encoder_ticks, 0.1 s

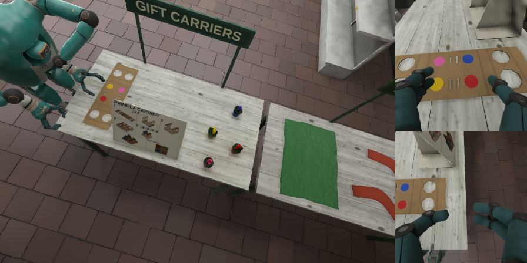R joints 108 104 -92 131 -103 57 -37, 468 -329 186, 50 4 -87, 7 -100 0, 40, tips 0 -30 130, 12 28 131, -12 28 131. L joints 109 28 -99 120 -142 92 29, 466 -15 92, 75 1 -66, -6 -100 -8, 101, tips 0 59 145, 12 -58 147, -12 -59 146. Torso joints 446. Base. Camera 1191 -554 1240, -1 39 -92, 94 32 12
3277,3226,998,3533,871,2694,1633,40,0,-30,130,12,28,131,-12,28,131,3283,2372,921,3413,434,3098,2373,101,0,59,145,12,-58,147,-12,-59,146,446,0,0,2048

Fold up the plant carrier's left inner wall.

3273,3221,996,3522,873,2689,1626,41,0,-29,130,12,28,131,-12,28,131,3282,2370,921,3403,436,3090,2367,101,0,60,145,12,-59,147,-12,-60,147,446,-18,5,2062
